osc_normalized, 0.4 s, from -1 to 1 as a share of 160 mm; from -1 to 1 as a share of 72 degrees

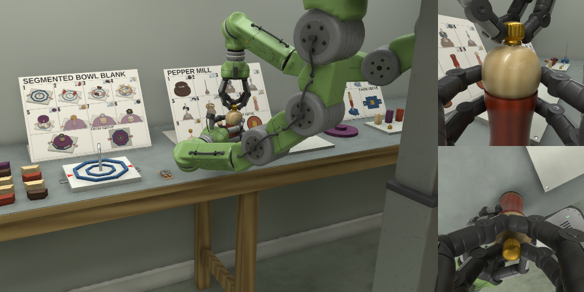R 616 55 191, 0 0 -100, -56 -83 0, 0, tips 18 -7 141, 18 2 139, -18 15 146, -18 -15 146. L 601 66 128, 37 -92 14, -93 -38 0, 49, tips 18 32 146, 18 -33 146, -18 -29 146, -18 29 146. Base. Camera -634 949 603, 78 -52 -34, -55 -83 2

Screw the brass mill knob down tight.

[-0.014, -0.017, 0.000, 0.002, 0.000, -0.174, 0.87, 0.000, -0.166, 0.090, 0.000, 0.214, 0.136, 0.000, 0.213, 0.163, 0.000, -0.213, 0.162, 0.000, 0.000, 0.000, 0.000, 0.000, 0.000, 0.46, 0.000, 0.000, 0.000, 0.000, 0.000, 0.000, 0.000, 0.000, 0.000, 0.000, 0.000, 0.000, 0.000, 0.000, 0.000]
